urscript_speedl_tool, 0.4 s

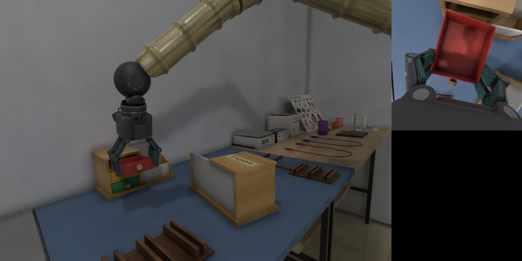R -176 181 562, -11 98 17, 82 -1 57, 92. Base. Camera 306, -1 16 99, 100 5 0

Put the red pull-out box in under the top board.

speedl(in_tool([0.023, -0.004, -0.002, 0.01, -0.06, 0.03]), a=5)
rq_move(68)
set_base([0.000, 0.000, 0.000])
